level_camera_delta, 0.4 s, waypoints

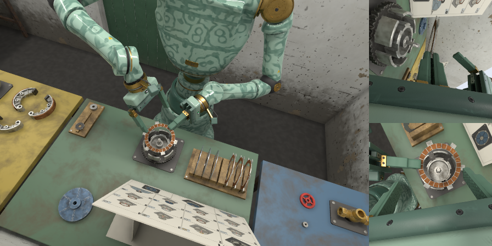R -35 616 416, 41 88 -25, -52 0 -85, 110. L 24 681 418, -72 20 -67, -14 -98 -15, 3. Base. Camera 807, 8 84 54, 99 -10 0

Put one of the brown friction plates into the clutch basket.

R500500500 L499507502500500501497 B500500500
